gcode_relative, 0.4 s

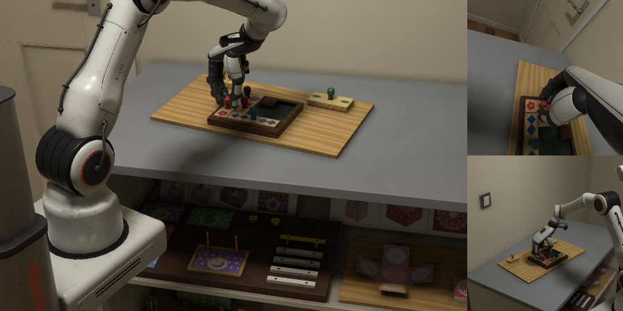R 658 59 867, -5 -5 -100, 32 95 -6, 23, tips 21 44 177, 33 88 178, 8 88 177, -14 57 91, -30 56 82. Camera -822 -986 1753, 71 49 -50, 56 -83 -3

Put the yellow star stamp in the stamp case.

G91 G1 X2.3 Y1.4 Z18.2 A0.0 B0.0 C0.0 S37.3
M100 (thumb) 0.8 -7.7 0.0
M100 (index) 0.5 8.2 0.0
M100 (middle) 0.5 8.1 0.4
M100 (ring) -1.0 0.0 0.6
M100 (little) -0.2 0.2 1.3
